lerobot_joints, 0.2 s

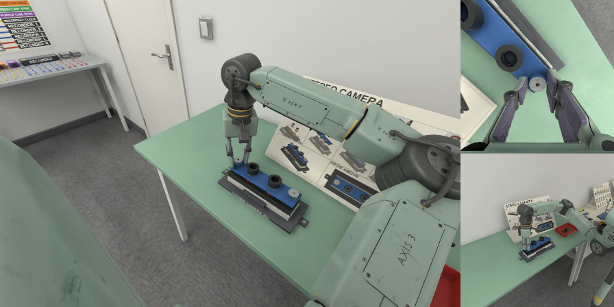R joints 13 106 -74 104 -70 101 -129, 569 307 98, 0 0 -100, -70 71 0, 32. Torso joints 588. Base. Camera 222 54 477, 59 48 -64, 63 -77 0
{"j1.pos": 13.2, "j2.pos": 105.7, "j3.pos": -73.8, "j4.pos": 104.4, "j5.pos": -70.4, "j6.pos": 101.0, "j7.pos": -129.1, "grip.pos": 26, "t1.pos": 588.1, "forward.pos": 0.0, "left.pos": 0.0, "turn_left.pos": 0.0}

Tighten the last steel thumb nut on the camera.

{"j1.pos": 13.4, "j2.pos": 106.4, "j3.pos": -74.4, "j4.pos": 104.4, "j5.pos": -69.9, "j6.pos": 100.3, "j7.pos": -123.2, "grip.pos": 18, "t1.pos": 588.2, "forward.pos": -0.1, "left.pos": -0.1, "turn_left.pos": 0.0}
